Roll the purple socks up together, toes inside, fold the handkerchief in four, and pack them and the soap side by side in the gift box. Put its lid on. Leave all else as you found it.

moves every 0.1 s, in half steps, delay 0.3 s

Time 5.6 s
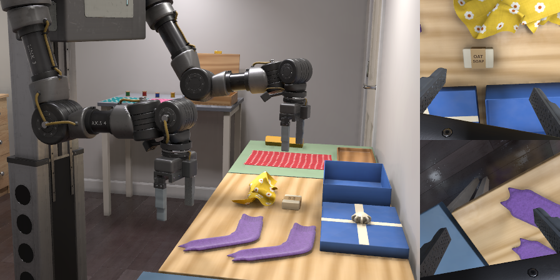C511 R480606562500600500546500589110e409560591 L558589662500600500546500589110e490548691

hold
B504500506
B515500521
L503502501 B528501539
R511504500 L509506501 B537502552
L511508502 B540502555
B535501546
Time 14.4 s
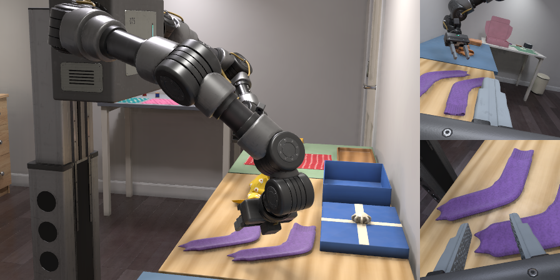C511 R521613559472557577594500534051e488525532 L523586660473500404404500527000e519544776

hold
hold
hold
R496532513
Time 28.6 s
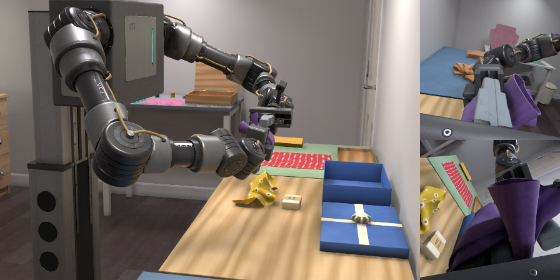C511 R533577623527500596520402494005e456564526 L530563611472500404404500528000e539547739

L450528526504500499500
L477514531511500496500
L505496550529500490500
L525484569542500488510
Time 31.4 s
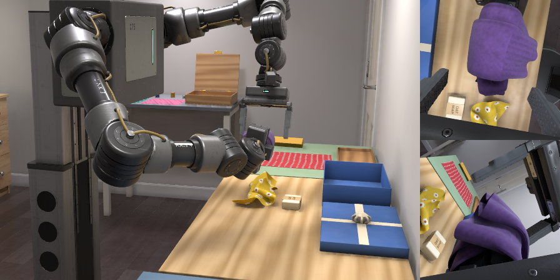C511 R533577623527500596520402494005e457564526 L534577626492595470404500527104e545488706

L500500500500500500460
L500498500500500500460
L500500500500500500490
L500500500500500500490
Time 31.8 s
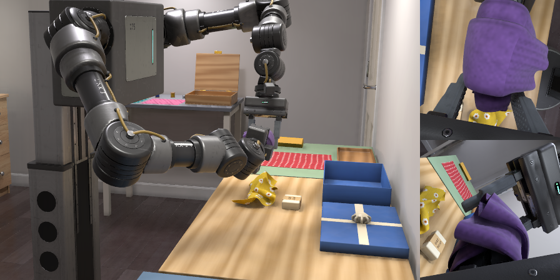C511 R533577623527500596520402494005e457564526 L533582625492595471404500527047e546493703

L500500500500500500490
R500498498 L500500500500500500490
L500500500500500500490
L500500502500500498490
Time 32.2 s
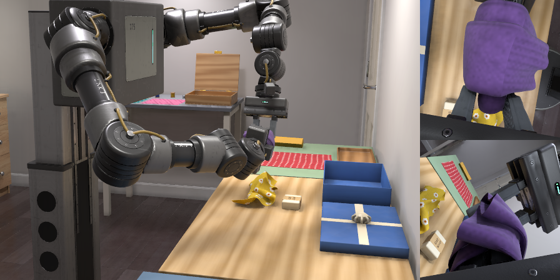C511 R533577623528500596520402494005e456564526 L533582625491595471404500527030e546493703

L500500502500500498490
L500500502500500500490
hold
hold
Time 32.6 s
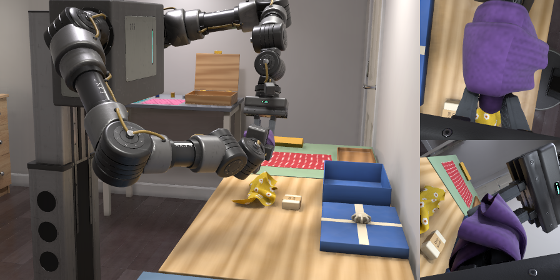C511 R533576623527500596520402494005e456564526 L533582625491595470404500527024e546493703

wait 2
R497500496
hold
R497500494 L502500500500500498490
R497500494 L502500498500500498492
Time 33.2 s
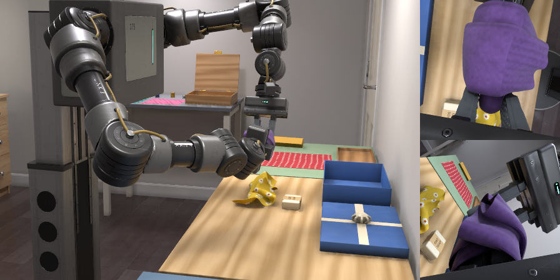C511 R533576623528500596520402494005e456564526 L533582625491595470404499527024e546494703

R497500494 L500500498500500498492
R497500496 L500498500500500500495
L500498500500500500495
hold
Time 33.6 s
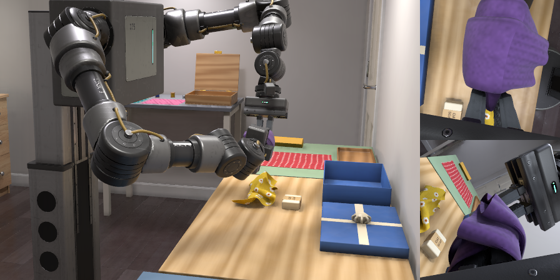C511 R533576622528500596520402494005e456564525 L533582625491595471404500527010e546494703

L500500502
hold
hold
R498500498500500500510
R498500498500500500506
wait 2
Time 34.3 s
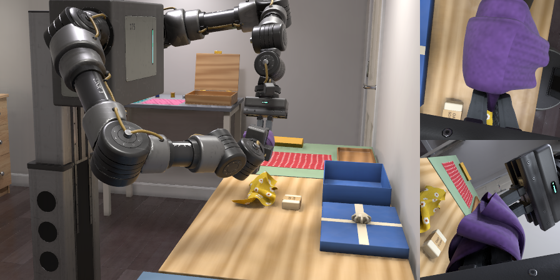C511 R533576621527500596520402494005e456564525 L533582625491595471404500527008e546494702

R500498498
hold
R499498494
R499500492
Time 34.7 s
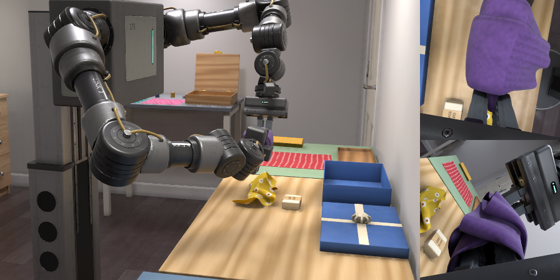C511 R532577621527500596520402494011e455564525 L533582625491595471404500527007e546493703

R495500487
R492500479
R490500467
R486500458
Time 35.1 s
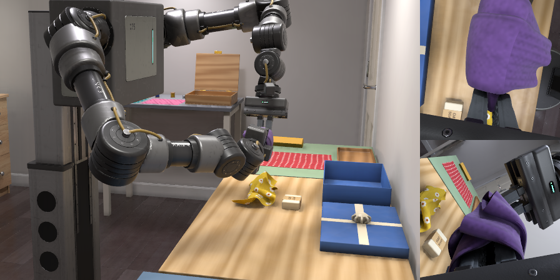C511 R532576620527500596520402494011e455564524 L533582625491595470404500527007e546493703

R489500461
R494498479
hold
hold
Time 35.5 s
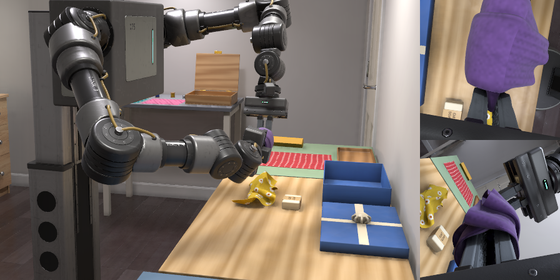C511 R530576614528500596520402494011e451562521 L533582625491595471404500527007e546493703

R500500502
hold
R497500494
R495502483
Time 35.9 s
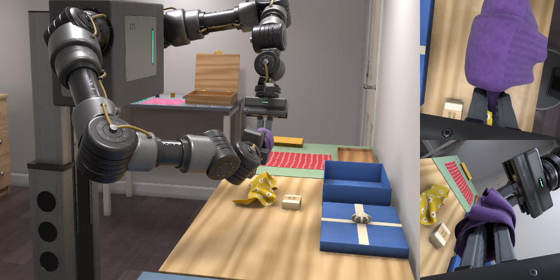C511 R530576611528500596520402494011e450561520 L533582625491595471404500527007e546493703

R490504467
R484506450
R479506431
R473502411
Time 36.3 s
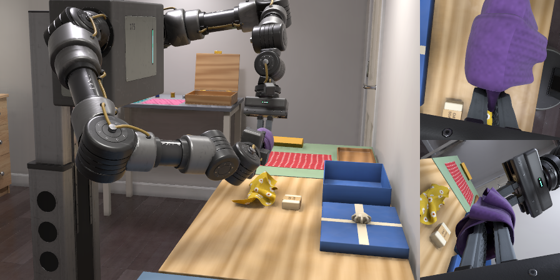C511 R529576610527500596520402494011e449561520 L533582625491595471404500527007e546493703

R474500417
R485500454
R496500489
hold
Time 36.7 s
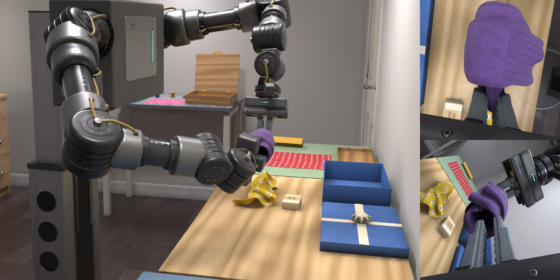C511 R525577596528500596520402494011e443557515 L533582625491595471404500527007e546493703

hold
hold
hold
hold
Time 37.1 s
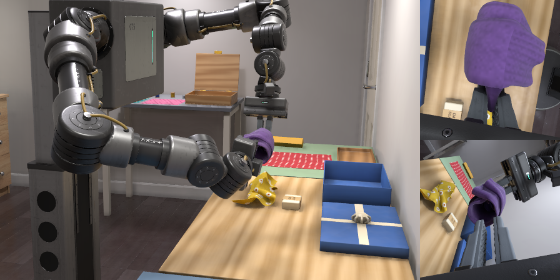C511 R524578590527500596520402494011e440554513 L533582625491595471404500527007e546493703

hold
hold
hold
L503500507
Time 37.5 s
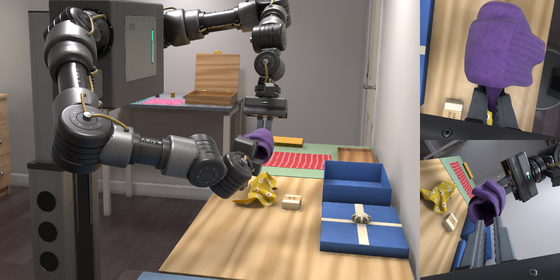C511 R523577590527500596520402494011e440554513 L533582625492595471404500527007e546493703

L508500519
L515502538498500500500
L522504553
L531506569496500503500
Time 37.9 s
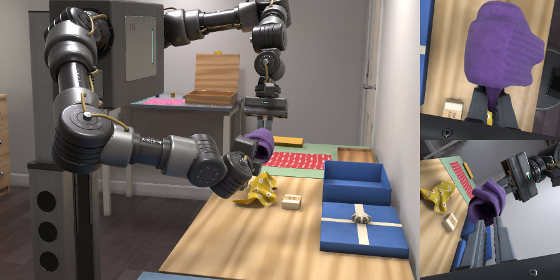C511 R524577590527500596520402494011e440554513 L534582625492595471404500527007e546493703

L536506581496500503500
L540506592496500501500
L543508598496500501500e495502603
L546508603496500501500
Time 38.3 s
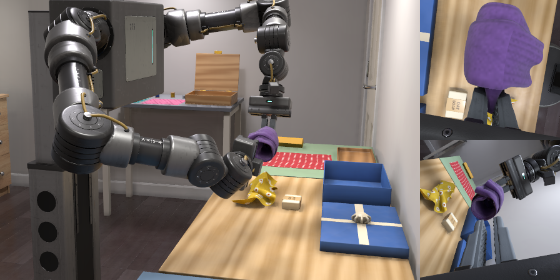C511 R524577590527500596520402494011e440554513 L538583635491595469404500527007e547494714

L547510607494500503500
L547512607494500503500
L546512605
L543512600496500501500
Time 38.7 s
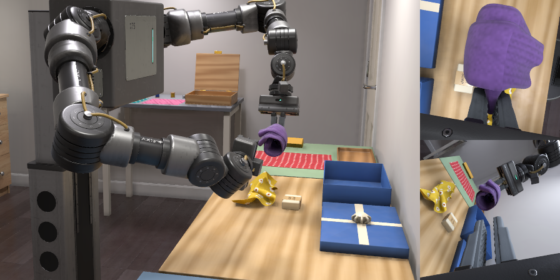C511 R524577590528500596520402494011e440554513 L546584655491594466404500527007e546495735

L540512592496500501500
L536514583496500501500
L535516577496500501500e478504543
L532522573
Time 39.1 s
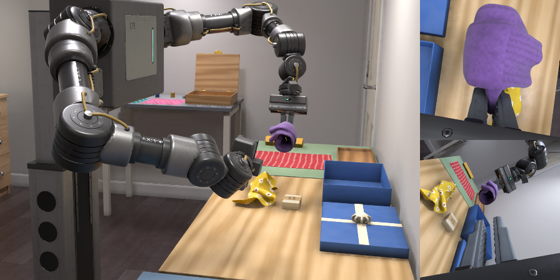C511 R524577590527500596520402494011e440554513 L555587677489592463404500527007e540498755

L534526573496498501500
L532536573496500503500
L533544575496500503500
R500500502500500498500 L532548573496500501500
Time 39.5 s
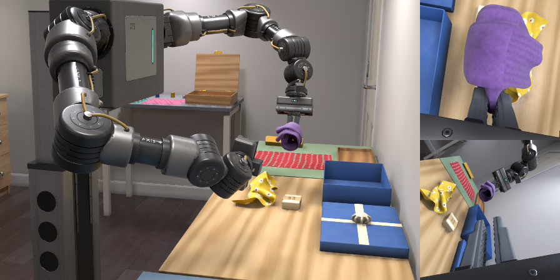C511 R524578590527500596520402494011e440554513 L562590693489591460404500527007e535500766

R500500502497500496505 L531550567496500501500
R499502506487498486500 L528552562496500501500
R498506513474498472509e510474488 L525554556
R496510523461496456500e515464485 L521554545498498500500
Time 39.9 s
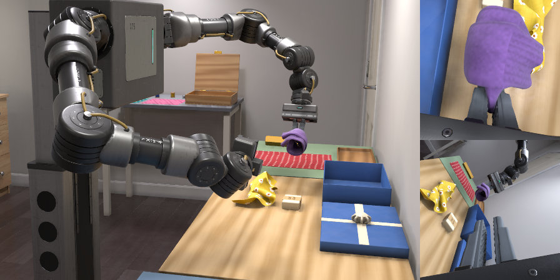C511 R524577590528500596520402494011e440554513 L569599709488590458404500527007e532505771

R496510531450492442504 L515554534
R495512538438482430500 L508552523498500498500
R494516542431474424503 L504552511
R495518548426464420500 L503552504
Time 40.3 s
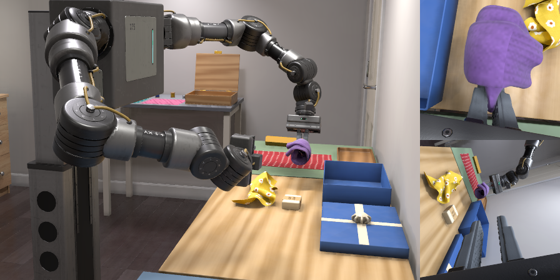C511 R523579593527510596502401510020e442550511 L574610720487589455404499527007e533512771

R494520552424454419504 L500554500
R492520554424446421500 L500550500
R492520554427438426504 L500540500500500500540
R492518556433434435500e604454543 L500524500500500500540
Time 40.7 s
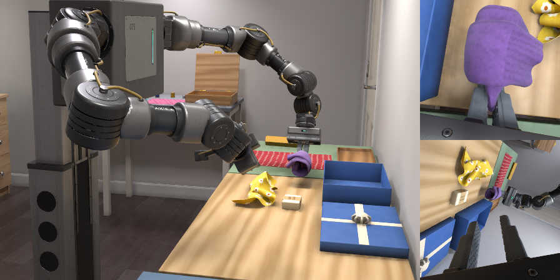C511 R522582602524539589449428546027e450542510 L575621723487588454404500527007e534519768

R492518556439434446504 L500510500500500500540
R492518556446442461500 L500502500500500500540
R493520558452452474500 L500498500500500500540
R492530567454470492500 L500498500502500500539
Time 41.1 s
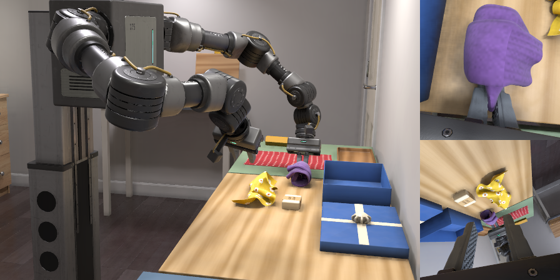C511 R521586613520568571407491535035e467534516 L575629723487588454404500527007e535525765

R492544575451488507500
R492560587448500514500
R491570593450502516500e606460706 L500500502
R487572594454502515500e579456711 L501494506
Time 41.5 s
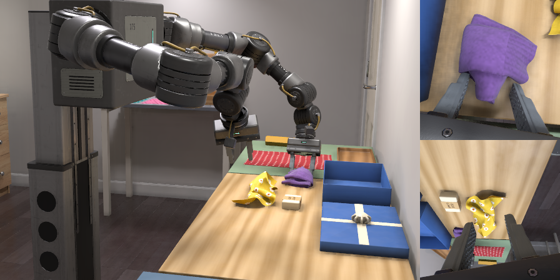C511 R519591625514586550401516499039e489527533 L575629723487588455404500527061e535525765

R490568585459502512500e549470702 L502482510
R491558571469500508500 L504462522
R496544552479500506500 L508442531500500500487
R497524529488500502500 L506424523
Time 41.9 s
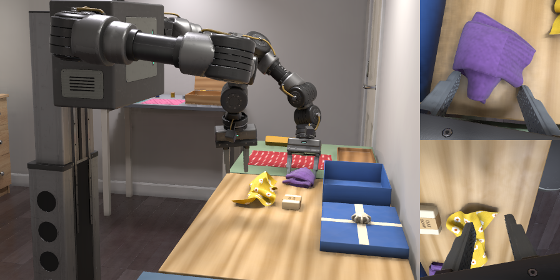C511 R517604643505598517400506495039e510520573 L575629723487588455404500527075e535524765

R498510511 L501418508500500500464
R498502500500500500500 L497420494
L495428487
L496456489e497468505
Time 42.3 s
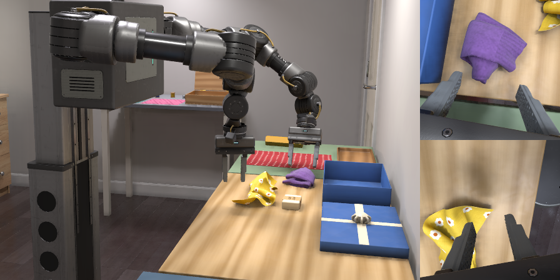C511 R516614655500600500400500495039e512521599 L577618729487588455404500527064e533517770

L499484496
hold
hold
hold
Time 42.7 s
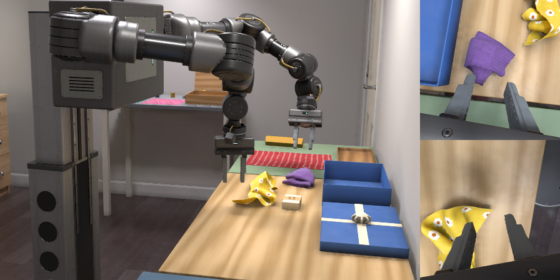C511 R516614655500600500400500495039e512521600 L576604727488588455404500527039e531508773

L488502480506494501500
L473506456513486504500
L453510421523476504500
L437514396531466504500
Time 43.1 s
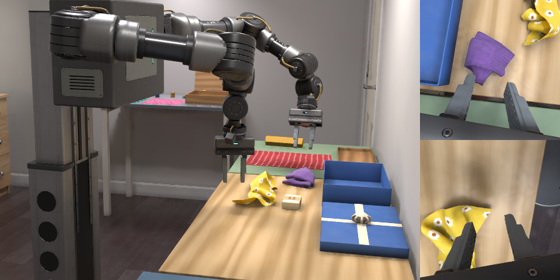C511 R516614655500600500400500495039e512521600 L576604727487588455404500527039e531508773

L425516374539460503500
Re500502500 L419516365541456500500e559496383
Re500504500 L422516368538456499500e562496354
L431512383534458496500
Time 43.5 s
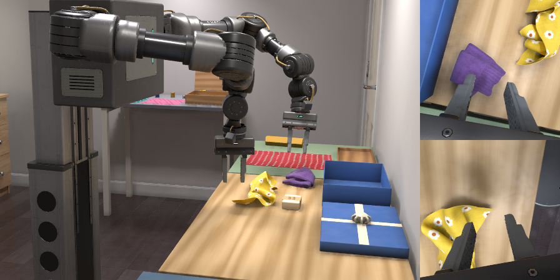C511 R516614655500600500400500495039e512521600 L568606713491594467401494511039e533508770

L446510410526466495500
R498498502 L462506440518478497500
L480504471510488498500
hold
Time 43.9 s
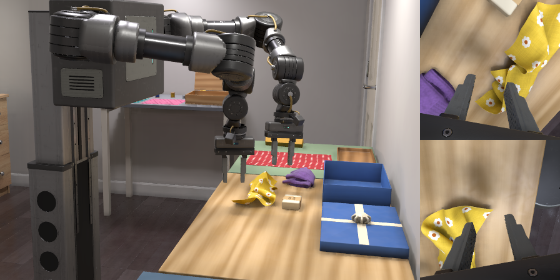C511 R516614654500600500400500495039e512522599 L553610686498600491402496480039e545508743

L500500500
hold
hold
R504526501500500498500 L502534502498500502504
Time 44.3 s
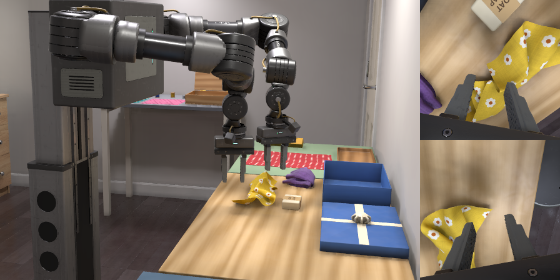C511 R516614655500600500400500495039e512521600 L548611678500600500405500469039e548508730

R509550504 L507568503499500504500
R507554505500502498500 L505580503
R504540501 L504566499
R500534500 L500552498
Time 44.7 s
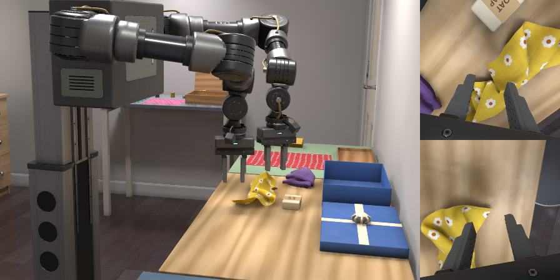C511 R516615655501600500400501495039e512522600 L548612678500600499405500469039e548510730

R498532498 L498540498
R498536500 L498530500
R500536500 L498522502
R500524500e497510505 L500512500
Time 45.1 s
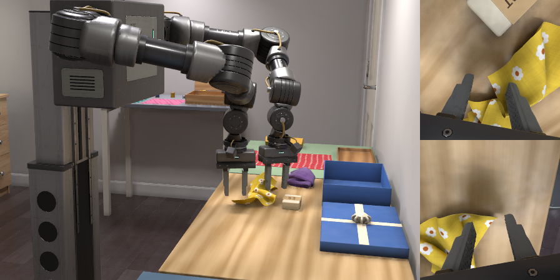C511 R517625655501600500400501496039e511529602 L549627679498600499405498469043e547521728

R500508500
L500504500
hold
hold
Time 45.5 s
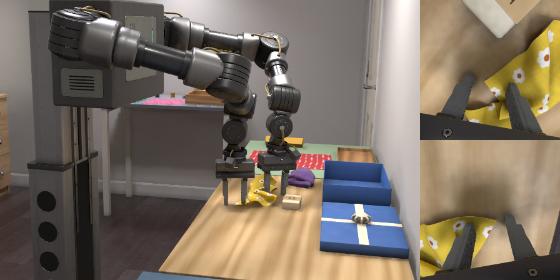C511 R517631655502600500400502496039e509533603 L549631679498600499405498469043e547524727

R500502500500500500496 L500502500500500500497
hold
R504500499500500502488 L498502498500500498486
R506500499 L493502497
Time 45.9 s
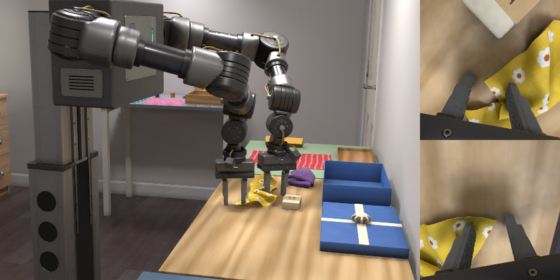C511 R517631655502600500400502496039e509533603 L549631679498600499405498469043e547524727

R510502500500500500490 L491502498500500500488
R510502500 L487504496
R510502500500500500492 L487502496500500500491
R512502500500500500492 L487502496500500500491
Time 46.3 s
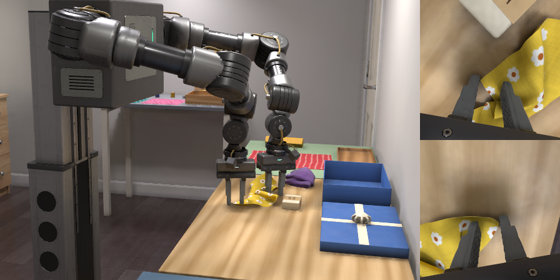C511 R518631655501600500400501495020e509533603 L548631678498600499405498469023e547524727

R510502500500500500495 L491504498500500498495
R508502499 L491504498
R506502499 L494504499500500500500
hold
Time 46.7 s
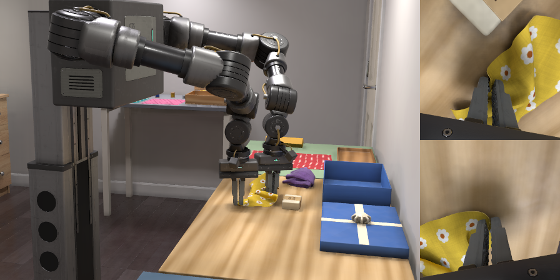C511 R520631656502600500400502495002e509533604 L546631677498600499405498469002e547524726

hold
hold
R499486496 L500488500
R499470492 L500470500e504472499
R497446486 L500446500
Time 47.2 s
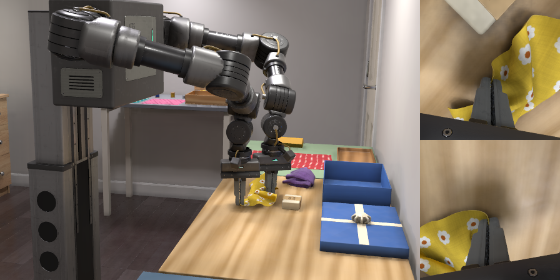C511 R521631656502600500400502495002e509533604 L545631677498600499405498469002e547524726

R494430481 L498430500
R491420475 L498420500
R491422473500498502500 L500422500
R490430467500492502500e507442460 L497430496500502500500
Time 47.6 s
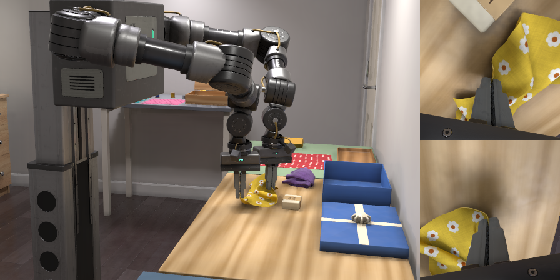C511 R520624654502600500400502495002e511529601 L545624677498600499405498470002e548520727

R489438461502482500500e504430456 L494436489498506500500
R484440450504464499500e499422441 L486440480496512503500
R481436441507448497500e491424422 L480436469493518503500
R476436427509430494500 L470436459488524502500
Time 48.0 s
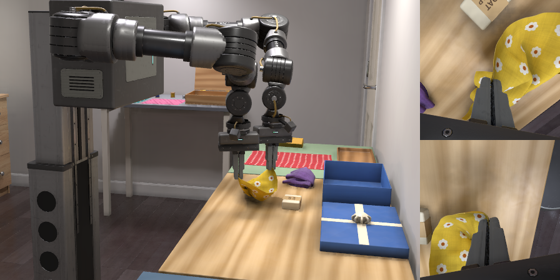C511 R519609648502600500400502492002e513518593 L544609677499600498404498470002e548509730

R475434419511416492500 L466432451486530501500
R473434411510402490500e458458365 L461434444484534501500
R472434408510396486500e443458362 L458434441482536501500
R472438406510390480500 L457436437480538500500
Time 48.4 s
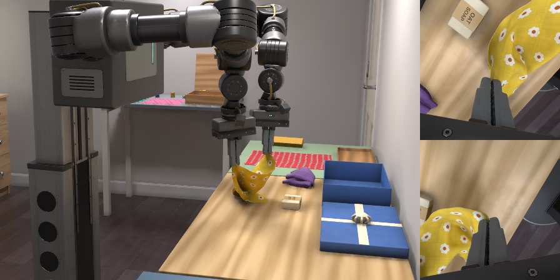C511 R515596635504600507412507453002e511502578 L540596670497600492401496484002e547500730

R472438404509384474500 L455438435479540498500e495466483
R472440404509382470500 L452440432479540496500
R470442404508384468500 L452442432479538496500
R471446410507388464500 L453446436479538496500
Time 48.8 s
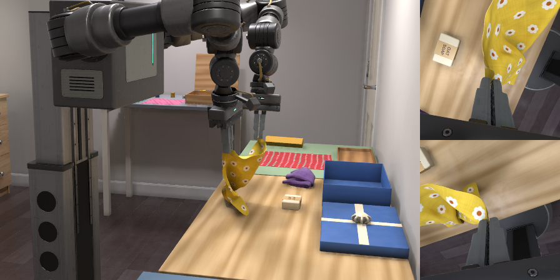C511 R510582616507598519469520407002e501493550 L532582658494598481401496511002e546493728

R473450413505394462500 L458450439478536494500
R477456421503402461500e377502420 L461454444478532494500
R479462431503412463500e386500438 L464460450480530494500
R483468442502424467500e406506453 L469466457485526495500
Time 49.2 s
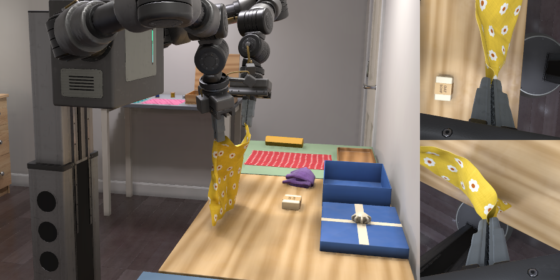C511 R504570596510594532550523416002e478490522 L523570644491594468407503538002e546487723

R487472452501438471500 L475472464487520494500
R491482465500456480500 L483482473489514496500
R494488479500472488500 L489488484493508497500
R498494490501486494500 L497494494496504499500
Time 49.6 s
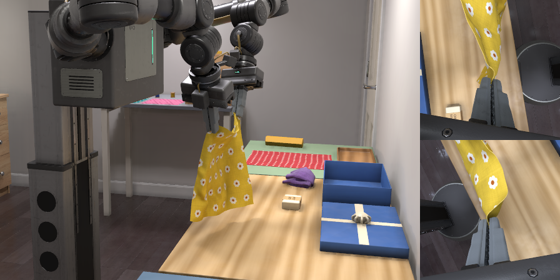C511 R500563583512590541591506460002e454491508 L516563634488591459417513554002e545485719

hold
hold
hold
hold
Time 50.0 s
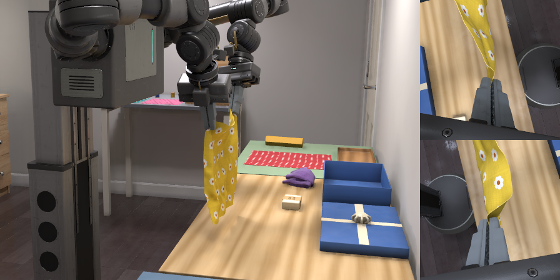C511 R499560578513589544597498476002e446493505 L514560631487589456421518558002e545484717

hold
hold
hold
hold
